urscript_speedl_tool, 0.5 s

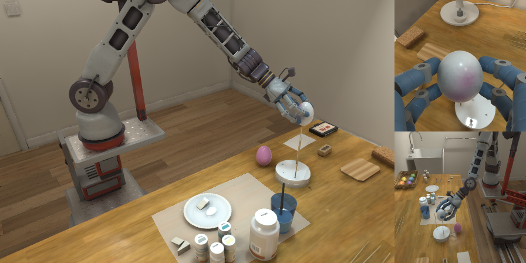R 331 458 872, 70 59 -41, -50 -1 -87, 42, tips 19 -29 146, 18 29 146, -18 30 146, -18 -30 146. Base. Camera 1460, -2 51 86, 100 5 0

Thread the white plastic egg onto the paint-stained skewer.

speedl(in_tool([0.004, 0.001, -0.001, 0.01, -0.02, 0.01]), a=5)
rq_move(199)
set_thumb([0.000, 0.000, 0.000])
set_index([0.002, 0.000, 0.000])
set_middle([0.000, 0.000, 0.000])
set_ring([0.000, 0.000, 0.000])
set_base([0.000, 0.000, 0.000])
